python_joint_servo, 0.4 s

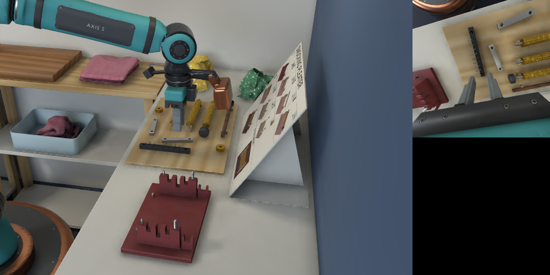R joints -28 -1 107 0 73 18, 574 272 98, 0 0 -100, -18 98 0, 26. Camera 984 -684 688, -28 81 -52, 94 34 2
arm.servo_j([-0.487, -0.010, 1.867, 0.002, 1.281, 0.308])
arm.gripper.move(0.026)

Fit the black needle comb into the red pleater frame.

arm.servo_j([-0.483, 0.007, 1.888, 0.002, 1.244, 0.304])
